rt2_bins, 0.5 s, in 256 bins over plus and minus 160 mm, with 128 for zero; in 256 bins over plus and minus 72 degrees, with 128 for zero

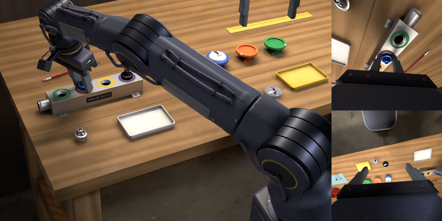R 441 67 290, 0 0 -100, 0 100 0, 110. L 640 459 56, 13 -21 -97, 85 53 0, 31. Camera -518 657 876, 74 -27 -61, -33 -94 2

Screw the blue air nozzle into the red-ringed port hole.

0 128 128 128 128 128 128 0 129 126 128 127 127 178 149
